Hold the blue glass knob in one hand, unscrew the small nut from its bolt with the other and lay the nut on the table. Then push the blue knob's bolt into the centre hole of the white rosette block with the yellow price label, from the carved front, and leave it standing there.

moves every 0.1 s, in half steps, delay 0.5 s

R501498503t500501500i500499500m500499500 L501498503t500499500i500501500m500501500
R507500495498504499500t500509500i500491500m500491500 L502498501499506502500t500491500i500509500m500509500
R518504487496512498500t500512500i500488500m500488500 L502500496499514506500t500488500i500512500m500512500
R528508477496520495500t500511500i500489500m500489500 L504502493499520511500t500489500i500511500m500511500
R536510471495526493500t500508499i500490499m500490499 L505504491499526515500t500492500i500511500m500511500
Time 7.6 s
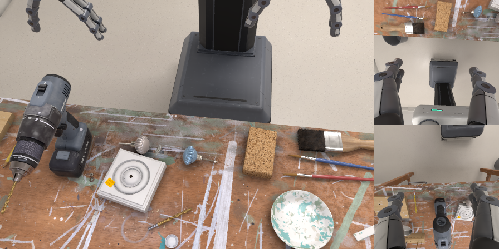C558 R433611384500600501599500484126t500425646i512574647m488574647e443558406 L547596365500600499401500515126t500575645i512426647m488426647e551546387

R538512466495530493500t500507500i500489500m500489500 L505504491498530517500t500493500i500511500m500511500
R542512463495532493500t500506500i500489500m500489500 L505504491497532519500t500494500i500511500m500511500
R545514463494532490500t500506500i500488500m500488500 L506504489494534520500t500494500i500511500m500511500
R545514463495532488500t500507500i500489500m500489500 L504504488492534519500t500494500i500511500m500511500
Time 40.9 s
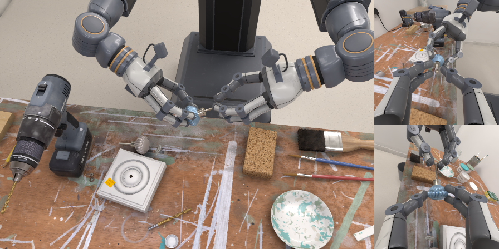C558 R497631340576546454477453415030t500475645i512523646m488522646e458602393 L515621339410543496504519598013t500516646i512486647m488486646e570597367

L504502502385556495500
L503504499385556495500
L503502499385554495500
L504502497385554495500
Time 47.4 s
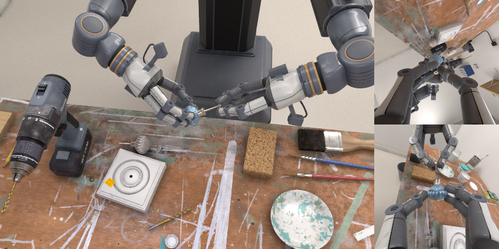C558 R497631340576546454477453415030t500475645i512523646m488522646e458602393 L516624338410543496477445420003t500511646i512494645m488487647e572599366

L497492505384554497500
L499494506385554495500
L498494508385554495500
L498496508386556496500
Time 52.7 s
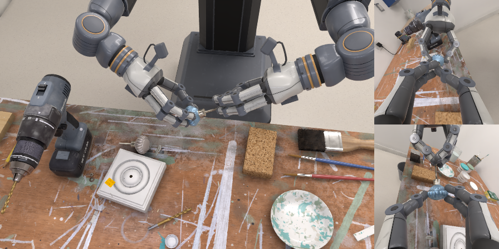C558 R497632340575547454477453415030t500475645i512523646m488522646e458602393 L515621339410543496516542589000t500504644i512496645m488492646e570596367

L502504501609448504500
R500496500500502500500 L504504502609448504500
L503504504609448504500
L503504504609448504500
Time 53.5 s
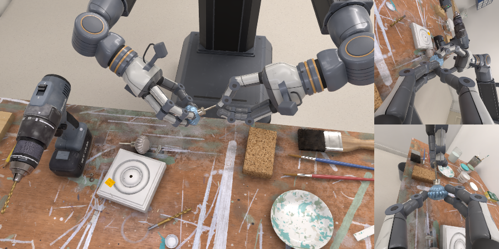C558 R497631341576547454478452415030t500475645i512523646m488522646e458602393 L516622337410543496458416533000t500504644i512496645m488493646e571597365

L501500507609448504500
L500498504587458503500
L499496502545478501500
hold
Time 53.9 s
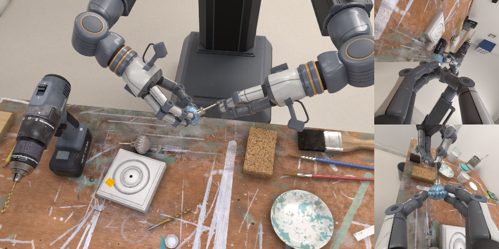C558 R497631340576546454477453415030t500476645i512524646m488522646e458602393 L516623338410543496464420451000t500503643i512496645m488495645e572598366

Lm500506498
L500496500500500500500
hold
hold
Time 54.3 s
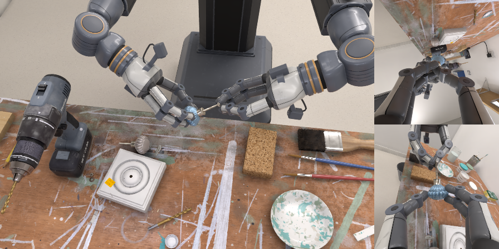C558 R497631340575546453476453415030t500476645i512524646m488522646e458602393 L516624339410543496492475404000t500503643i512496645m488494646e572599367

Lt500498499i500503499m500504498
L499496497497500501500t500506500i500496500m500498499
L499494497t500514502i500489501m500491500
L498492499496502500500t500516502i500487501m500490501
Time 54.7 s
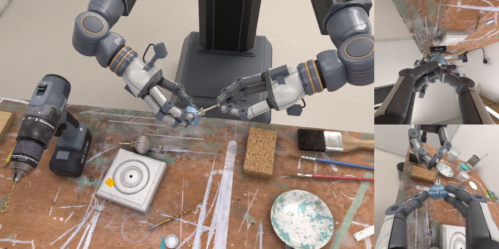C558 R497631340575546453476453415030t500476645i512524646m488522646e458602393 L516624339410544496495481402000t500503643i512496645m488493646e572599367

L496490498489506499500t500513502m500491501
L496488498476512499500t500506501
L497490496445526498500m500498500
L499492497413542497500
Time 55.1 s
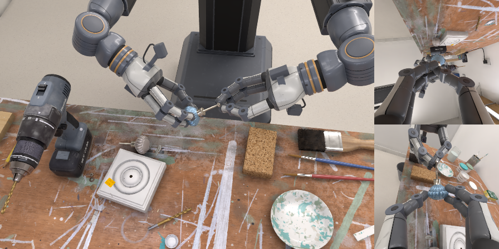C558 R497631340575546453476453415030t500476645i512524646m488522646e458602393 L516624339410543496495481402000t500504643i512495645m488492646e572599367

L499494497396550495500
L498492499392552495500
L497492501392554495500
L497492501392554495500
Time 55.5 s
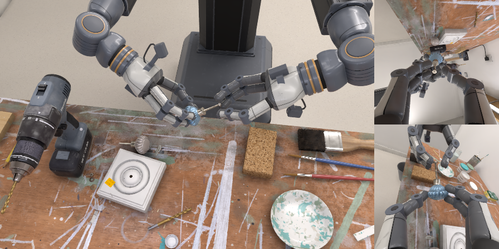C558 R497631340575547454477453415030t500476645i512524646m488522646e458602393 L516623338410543496491473404020t500519646i512483646m488482647e571598366

L497492501392554495500
L496492503394554496500
L498492504395554494500
L498492504395554494500
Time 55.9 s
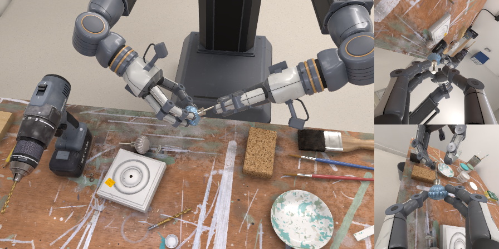C558 R497631340575547454477453415030t500476645i512524646m488522646e458602393 L516622337410544496464423448021t500520646i512482646m488482647e571596365

L499492506394556496500
L499494506394556496500
L501494507394556496500
L500496509395556494500
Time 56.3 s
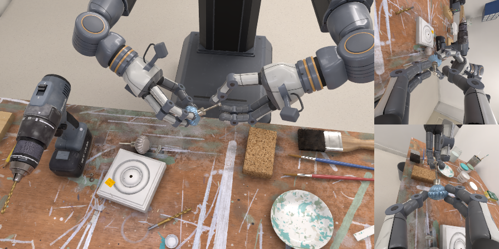C558 R497631340575547454477453415030t500476645i512524646m488522646e458602393 L515621337411546496456415529021t500520646i512482646m488482647e570595365

L500496509395558494500
L501498507394558496500
L502500505395558497500
L502502505396558495500
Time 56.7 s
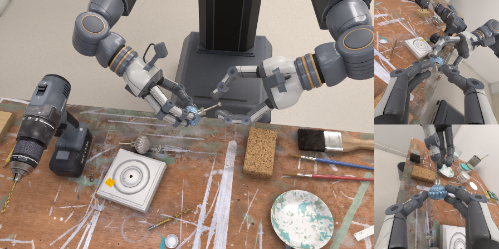C558 R497631340575547454477453415030t500476645i512524646m488522646e458602393 L515620338412547497478464591021t500520646i512482646m488482647e569593365

L502500505396560495500
L502500505395560494500
L503502504395560497500
L504502502395560497500
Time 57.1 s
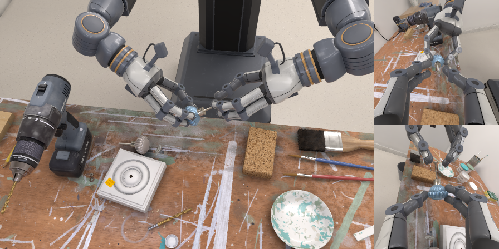C558 R497631340575547454477453415030t500476645i512524646m488522646e458602393 L514620339412548497516536592021t500520646i512482646m488482647e569593367

L504502500396560495500
L503502499396560495500
L501500498396560495500
L502500496398560496500
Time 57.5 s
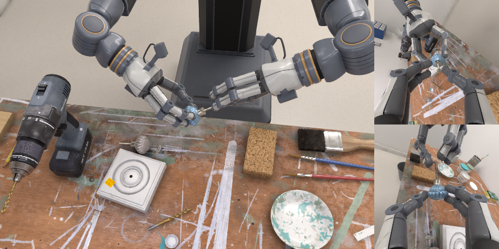C558 R497631340575547454477453415030t500476645i512524646m488522646e458602393 L515620340413550497546583531021t500520646i512482646m488482647e569593367

L502500496398562496500
L502500496404558497500
L501498498436538498500
L502496501473516499500
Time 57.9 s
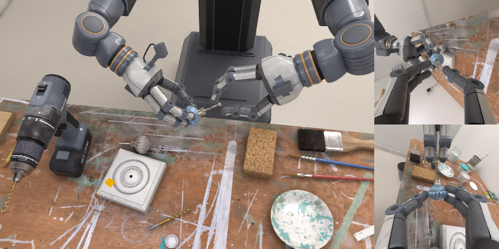C558 R497631340575547454477453415030t500476645i512524646m488522646e458602393 L515622340414551497545574450021t500520646i512482646m488482647e569593367

L501496503
hold
Lt500496500i500503500m500503500
L500500504499496502500t500496498i500502499m500503499
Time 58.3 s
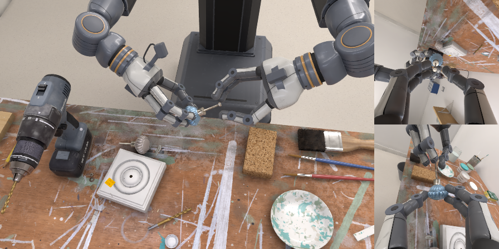C558 R497631340575547454477453415030t500476645i512524646m488522646e458602393 L516622338415552498514518403021t500520646i512482646m488482647e569593365

L501502507499494502500t500497500i500503500m500503500
L502502508500492504500t500497499m500502499
L502502508500494504500t500500501m500501501
Lt500498499i500502499m500502499
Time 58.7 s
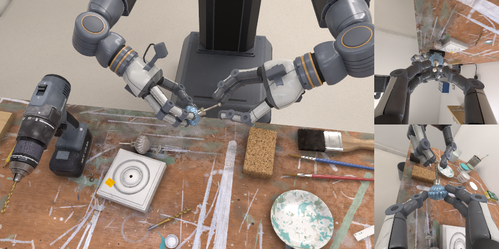C558 R497631340575547454477453415030t500476645i512524646m488522646e458602393 L516622338415552498507506400021t500520646i512482646m488482647e569593365

Lt500501500i500500501m500500501
Lt500501500i500500501
Li500499501
Lt500497501i500505500m500504500
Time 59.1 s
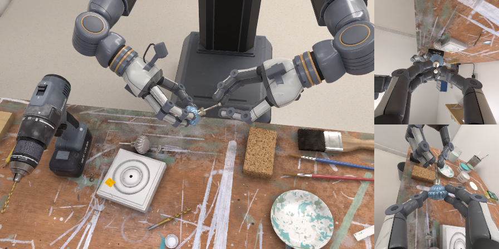C558 R497631340575547454477453415030t500476645i512524646m488522646e458602393 L516623339414550494511506401014t500515645i512485646m488485646e569594368

Li500506500m500506500
Lt500496500i500506499
Lt500495500i500506500m500506500
Lt500495500i500506500m500506500
Lt500495500i500505500m500501499
Lt500498499i500501499m500503498
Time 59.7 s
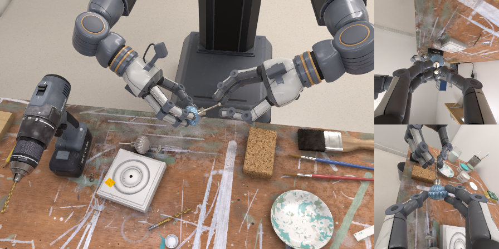C558 R497631340575547454477453415030t500476645i512524646m488522646e458602393 L516623340413550493511506401013t500516645i512486647m488485647e570595369

Lt500496497i500502498m500506497
Lt500493496i500504497m500509497
hold
L501496503506494501500t500493497
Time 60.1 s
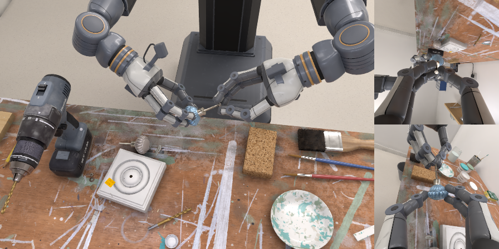C558 R497631340575547454477453415030t500476645i512524646m488522646e458602393 L516623340413550493511506401002t500511646i512493647m488491648e570595369

L500496504539476503500i500502499
L499496506579454506500m500509496
L499494506600444508500
L499494506604440508500
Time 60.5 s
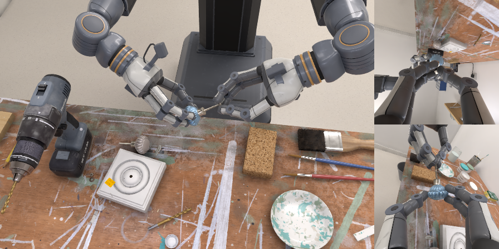C558 R497631340575547454477453415030t500476645i512524646m488522646e458602393 L516623340413550493511506401000t500509645i512496645m488492647e570595369

L499492506604440508500
L497492505604440508500
L498492504604440508500
L497492501604440508500
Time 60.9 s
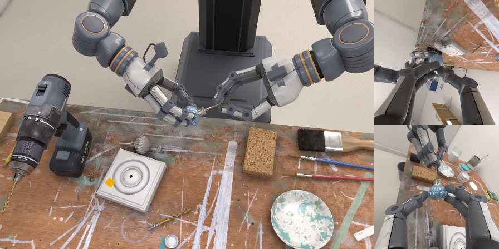C558 R497631340575547454477453415030t500476645i512524646m488522646e458602393 L516623340414550493526532409000t500509645i512498644m488492647e569595370

L497490501604442508500
L497490501604442508500
L498492499604440508500
L499494497604440508500
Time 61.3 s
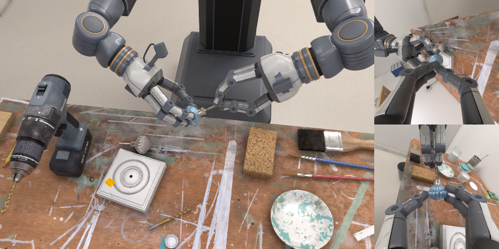C558 R497631340575547454477453415030t500476645i512524646m488522646e458602393 L515622341413550493549582471000t500509645i512498644m488492647e569594371

L499494497604440508500
L500494496604440508500
L502496496604440508500
L502498496604440508500
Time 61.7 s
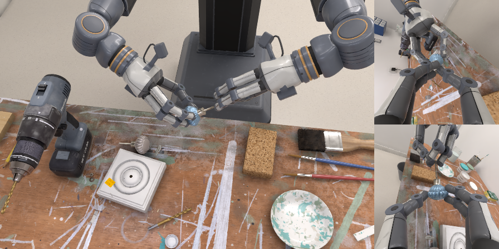C558 R497631340575547454477453415030t500476645i512524646m488522646e458602393 L515621341413550493539576552000t500509645i512498644m488492647e569593370

L502498496604440508500
L502498496604440508500
L504500497604440508500
L505502498604440508500
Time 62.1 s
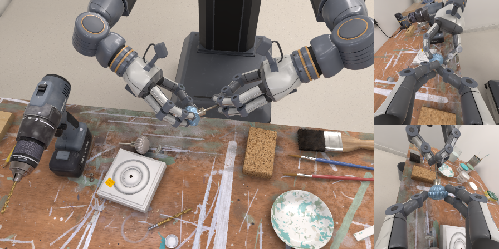C558 R497631340575547454477453415030t500476645i512524646m488522646e458602393 L515621340413550493502519598000t500509645i512498644m488492647e568593369

L504502500604440508500
L504502500604440508500
L504502502603440507500
L504502502603442507500
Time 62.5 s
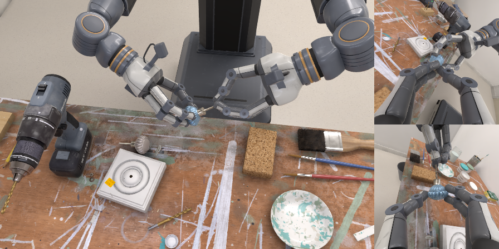C558 R497631340575547454477453415030t500476645i512524646m488522646e458602393 L515621338413550493464449578000t500509645i512498644m488492647e569593368

L504500505604442508500
L503500506604440508500
L502500508604440508500
L501500507598444507500
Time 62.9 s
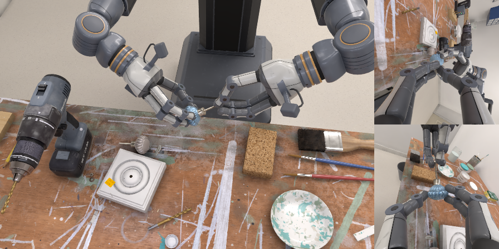C558 R497631340575547454477453415030t500476645i512524646m488522646e458602393 L516622338413549493450413505000t500509645i512498644m488492647e569594368

L502498505565464505500
hold
L501498503504498500500
hold
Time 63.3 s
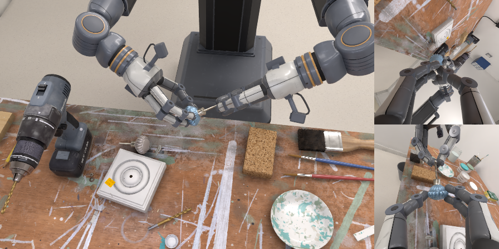C558 R497631340575547454477453415030t500476645i512524646m488522646e458602393 L516623338413550493470437429000t500509645i512498644m488492647e570594368

hold
Lt500495498m500507497
L502496501496500500500t500498499i500501500m500502499
L502496501487506500500t500501500i500499500m500499500
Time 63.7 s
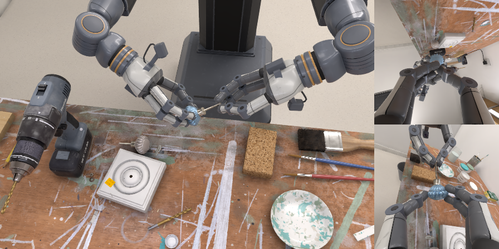C558 R497631340575547454477453415030t500476645i512524646m488522646e458602393 L516623339413549493495477403000t500509645i512498644m488492647e570595369

L500496500472516497500t500502500i500497500m500498500
L499496497441534496500t500503500i500496500m500497500
L499494497411552493500t500504500i500495501m500496500
L499492497393560493500t500505500i500492501m500495499
L498492499389562491500t500503500i500492501m500497499
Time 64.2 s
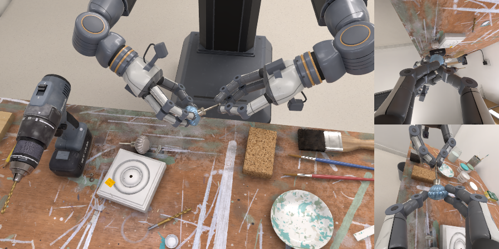C558 R497631340575547454477453415030t500476645i512524646m488522646e458602393 L516623339413550493494476403000t500509645i512498644m488492647e570595369

L497492501389564491500i500494501
L497492501389564491500i500496501
L496490503390564494500
L495490504390562494500
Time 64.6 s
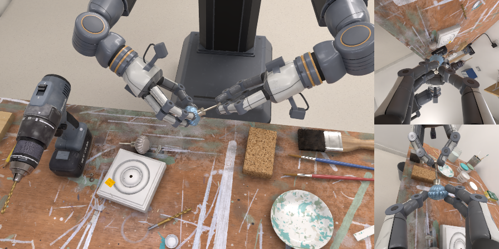C558 R497631340575547454477453415030t500476645i512524646m488522646e458602393 L516623338413550493473443422004t500512645i512495645m488488647e570594368

L497492505389562491500
L499494506389562491500
L499494506389564491500
L498496508391564492500
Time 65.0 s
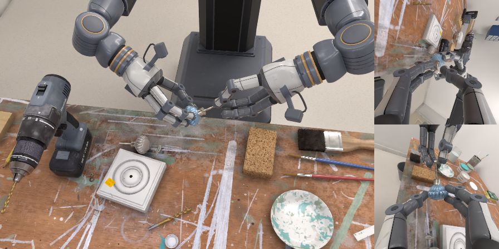C558 R497631340575547454477453415030t500476645i512524646m488522646e458602393 L516622338414550493450414500012t500515645i512487646m488486646e569593368

L498496508391564492500
L500498509388564493500
L501498507388564493500
L502500508389564491500
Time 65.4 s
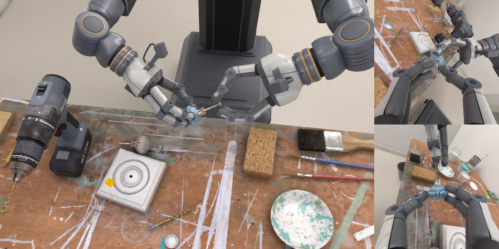C558 R497631340575547454477453415030t500476645i512524646m488522646e458602393 L515621339414550492463449578012t500515645i512486646m488485646e569592369

L503502506391562492500
L503502506391562492500
L503502504389564491500
Ri500476492m500476490 L503502504389564491500
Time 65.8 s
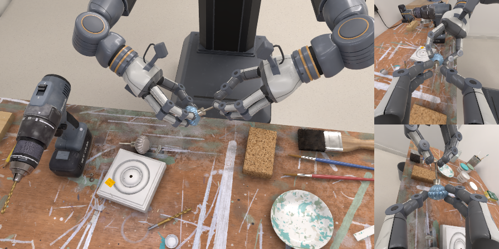C558 R497631340575547454477453415030t500476645i512524646m488522646e458602393 L515620340414550493505522597012t500515645i512486646m488485646e569592370

L504502502389564491500
L504502500388564493500
L504502497388564493500
L504502497391562492500
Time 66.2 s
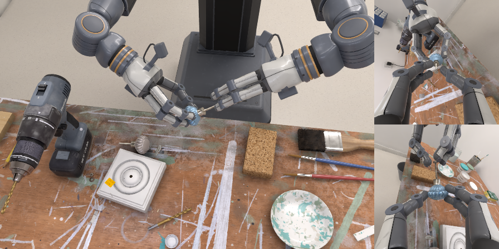C558 R497631340575547454477453415030t500476645i512524646m488522646e458602393 L515621341413550493542579545012t500515645i512486646m488485646e569593371

L504500497391562492500
L501498498396558492500
L501498498432538496500
L500498500471516498500
